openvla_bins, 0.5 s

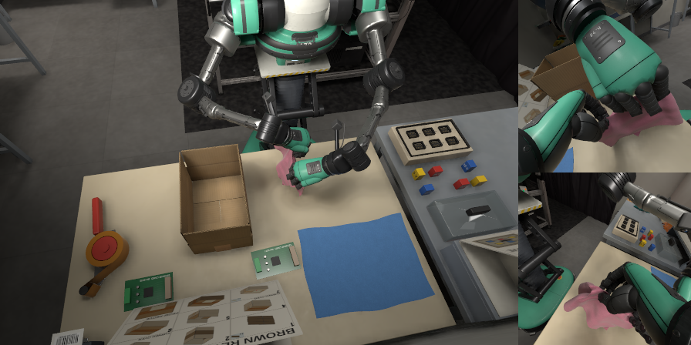R 107 -91 942, -9 25 96, 98 -13 13, 0, tips 16 44 123, 22 58 126, 4 57 126, -13 52 123, -28 52 109. L 127 4 923, -9 24 97, 98 -13 12, 0, tips 14 -49 120, 18 -59 126, 4 -57 125, -13 -52 122, -27 -54 110. Base. Camera 1711, 0 -51 -86

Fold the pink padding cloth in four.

143 135 151 105 114 132 0 128 128 128 128 128 128 128 128 128 128 128 128 128 128 128 143 131 144 106 114 131 0 128 128 128 128 128 128 128 128 128 128 128 128 128 128 128 128 128 128
